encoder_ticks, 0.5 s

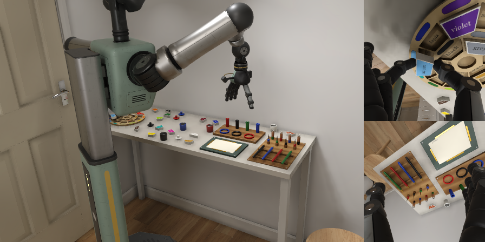R joints 125 28 -124 106 -66 25 74, 522 -155 274, 0 0 -100, 0 100 0, 126, tips 0 -75 145, 23 74 147, 0 74 147, -23 74 147. L joints 78 111 -112 89 -64 14 -115, 153 652 48, -6 -20 -98, 100 -5 -5, 24, tips 0 22 145, 23 -83 143, 0 -20 147, -23 -82 143. Torso joints 763. Base. Camera -399 -1347 797, 43 82 -38, 88 -48 -6
3471,2364,637,3249,1297,2333,2889,126,0,-75,145,23,74,147,0,74,147,-23,74,147,2940,3307,769,3061,1315,2209,738,24,0,22,145,23,-83,143,0,-20,147,-23,-82,143,763,0,0,2048

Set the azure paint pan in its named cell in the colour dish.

3472,2365,638,3251,1297,2333,2890,126,0,-75,145,23,74,147,0,74,147,-23,74,147,2917,3226,745,2998,1292,2241,757,9,0,17,143,23,-82,143,0,-11,144,-23,-82,143,763,0,0,2048
